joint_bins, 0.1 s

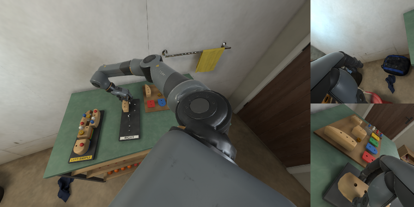R joints 71 48 -84 52 -100 104 -26, 574 -325 76, 1 0 -100, -73 -69 -1, 34, tips 16 22 123, 26 72 124, 6 72 124, -13 42 57. L joints -10 63 45 133 75 -98 20, 414 443 356, 0 0 -100, -100 0 0, 96, tips 17 13 122, 29 -106 123, 6 -107 125, -18 -107 121. Torso joints 659. Base. Head -52 50. Camera 98 -61 630, 39 -51 -77, -79 -61 0

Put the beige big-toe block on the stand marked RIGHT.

127 127 129 124 129 128 126 51 128 128 128 128 128 128 128 128 128 128 128 128 128 128 128 128 128 128 128 255 128 128 128 128 128 128 128 128 128 128 128 128 128 128 128 128 128 128
